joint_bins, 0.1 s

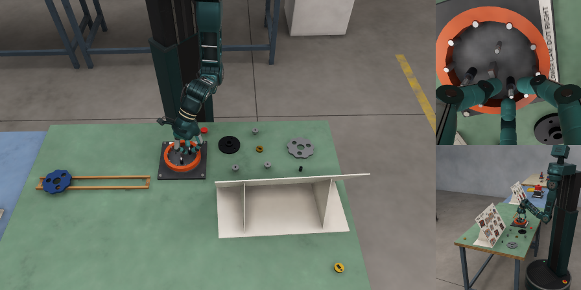R joints 53 -1 125 -23 -90 -150, 240 -281 861, 0 0 -100, -1 100 0, 20, tips 0 -18 153, 16 10 152, -15 9 153. Torso joints 683. Base. Camera 924 -741 1859, -48 42 -77, 69 72 -4

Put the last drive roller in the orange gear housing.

128 129 131 128 124 126 36 128 126 128 130 128 128 126 129 128 128 128 128 128
